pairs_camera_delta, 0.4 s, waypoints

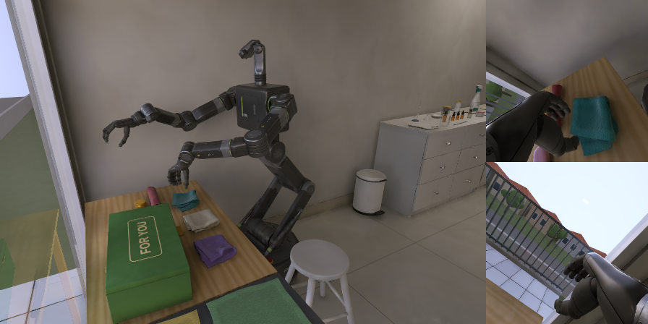R -615 -96 1382, -41 91 6, -74 -30 -60, 50, tips 15 14 125, 21 79 125, 4 79 125, -13 79 122, -28 82 110. L -296 109 1415, 1 94 35, 70 24 -67, 46, tips 15 -17 124, 21 -77 125, 4 -78 126, -13 -78 121, -28 -80 109. Base. Camera 1419, -1 -94 -35

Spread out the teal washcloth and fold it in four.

R: position x=+0 y=+0 z=+0 grip=-1 thumb thumb_x=+0 thumb_y=+0 thumb_z=+0 index index_x=+0 index_y=-1 index_z=+0 ring ring_x=+0 ring_y=+0 ring_z=+0 little little_x=+0 little_y=-1 little_z=+0 | L: position x=+4 y=+25 z=-5 rotation rx=-0.4 ry=-26.4 rz=-10.1 thumb thumb_x=+0 thumb_y=+0 thumb_z=+0 index index_x=+0 index_y=+1 index_z=+0 middle middle_x=+0 middle_y=+0 middle_z=+0 ring ring_x=+0 ring_y=+0 ring_z=+0 little little_x=+0 little_y=+0 little_z=+0 | base forward=+0 left=+0 turn_left=+0.0
